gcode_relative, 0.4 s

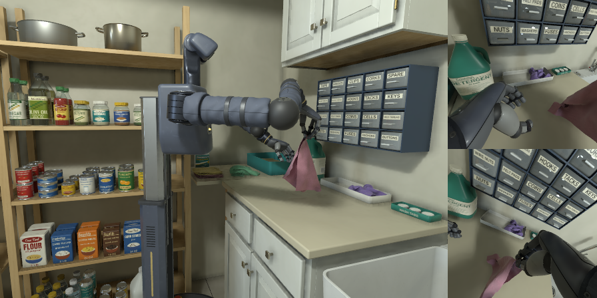R 538 35 1201, -4 15 -99, 97 23 0, 0, tips 15 41 125, 21 51 126, 4 47 126, -13 47 122, -27 49 109. L 489 239 1062, 26 -59 -76, -93 -38 -3, 39, tips 15 -20 124, 21 -74 125, 4 -74 126, -12 -74 122, -28 -76 109. Base. Camera 288 -1078 1286, -9 99 -13, 100 10 1

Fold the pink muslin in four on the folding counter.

T1 G91 G1 X14.8 Y1.2 Z14.7 A-1.0 B-0.3 C0.1 S0.0
T2 G91 G1 X10.9 Y-6.0 Z-0.7 A0.9 B-4.6 C-5.5 S38.6
